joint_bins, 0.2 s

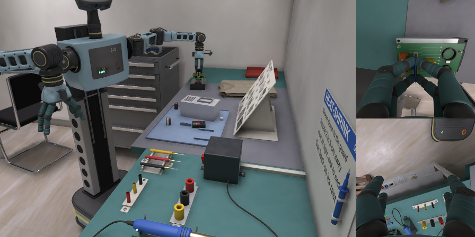R joints 13 100 -1 111 -76 97 111, 379 -425 219, 0 0 -100, 0 100 0, 112, tips 19 -66 131, 19 66 131, -19 66 131, -19 -66 131. L joints 81 112 -90 59 97 -85 67, 154 758 111, -1 0 -100, 50 -87 0, 0, tips 18 5 130, 19 -6 131, -19 -6 130, -19 5 130. Torso joints 655. Base. Camera 1188 -839 602, -55 72 -42, 80 60 -2

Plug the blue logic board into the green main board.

125 129 132 128 129 128 129 255 128 128 128 128 128 128 128 128 128 128 128 128 129 125 122 123 131 131 125 0 128 128 128 128 128 128 128 128 128 128 128 128 128 128 128 128
